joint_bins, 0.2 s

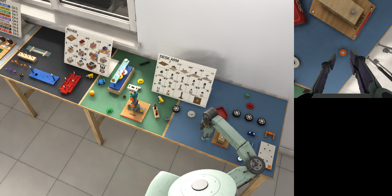R joints 45 95 -87 105 -84 92 121, 712 66 60, 0 0 -100, -87 -50 0, 40. Torso joints 589. Base. Camera -178 27 1669, 51 26 -82, 41 -91 -3

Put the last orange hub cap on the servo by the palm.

128 125 124 129 124 125 128 85 128 128 128 128
